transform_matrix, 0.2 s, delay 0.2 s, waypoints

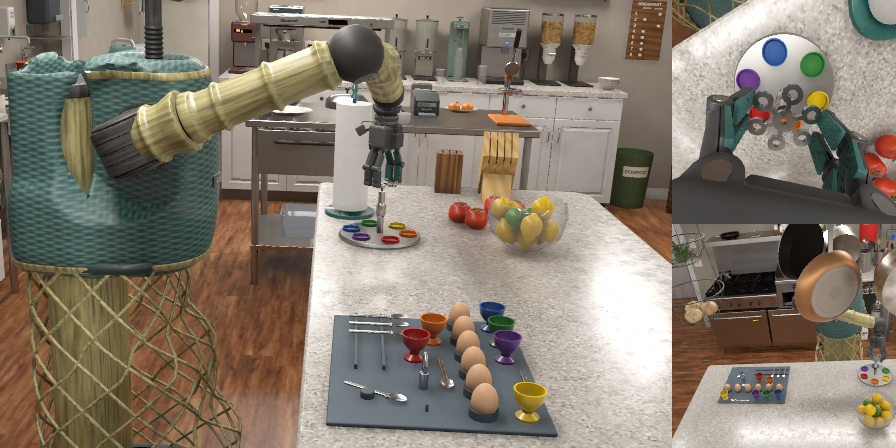R 577 275 165, 0 0 -100, 55 84 0, 76. Base. Camera 750 -1898 665, -13 95 -28, 99 15 4
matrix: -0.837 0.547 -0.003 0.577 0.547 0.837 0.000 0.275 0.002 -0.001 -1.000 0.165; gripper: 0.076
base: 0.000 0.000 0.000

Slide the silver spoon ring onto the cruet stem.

matrix: -0.837 0.548 -0.002 0.577 0.548 0.837 0.001 0.275 0.002 -0.001 -1.000 0.157; gripper: 0.060
